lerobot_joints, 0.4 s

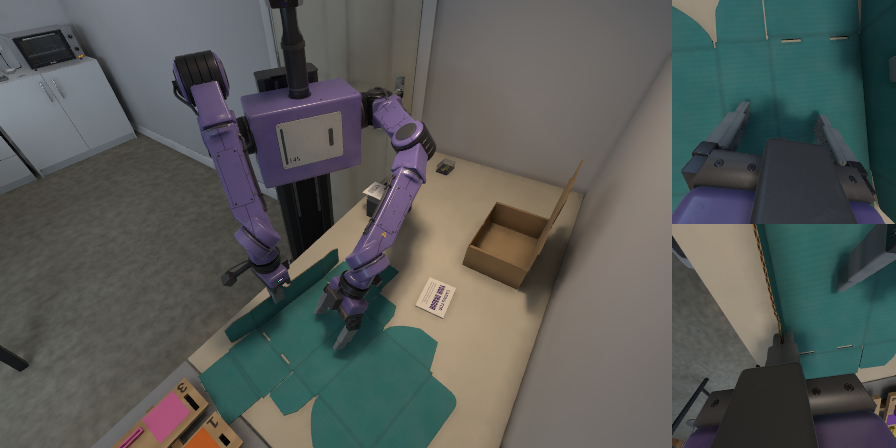R joints 146 -1 3 110 8 -41 -97, 479 -224 66, 1 0 -100, 92 38 1, 3. L joints 97 -3 58 55 -29 -52 -30, 590 -124 30, 6 -49 -87, -99 -13 0, 94. Torso joints 690. Base. Camera 976 -211 725, -70 22 -68, 35 94 -6
{"right_j1.pos": 145.6, "right_j2.pos": -0.5, "right_j3.pos": 3.3, "right_j4.pos": 109.7, "right_j5.pos": 8.4, "right_j6.pos": -41.5, "right_j7.pos": -97.0, "right_grip.pos": 3, "left_j1.pos": 96.5, "left_j2.pos": -2.9, "left_j3.pos": 58.1, "left_j4.pos": 54.9, "left_j5.pos": -29.0, "left_j6.pos": -52.0, "left_j7.pos": -30.5, "left_grip.pos": 100, "t1.pos": 690.0, "forward.pos": 0.0, "left.pos": 0.0, "turn_left.pos": 0.0}

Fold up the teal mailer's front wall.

{"right_j1.pos": 148.6, "right_j2.pos": -6.4, "right_j3.pos": 5.3, "right_j4.pos": 115.2, "right_j5.pos": 14.8, "right_j6.pos": -38.7, "right_j7.pos": -84.3, "right_grip.pos": 0, "left_j1.pos": 96.4, "left_j2.pos": -2.9, "left_j3.pos": 58.1, "left_j4.pos": 54.7, "left_j5.pos": -29.0, "left_j6.pos": -52.1, "left_j7.pos": -30.6, "left_grip.pos": 100, "t1.pos": 689.9, "forward.pos": 0.0, "left.pos": 0.0, "turn_left.pos": 0.0}
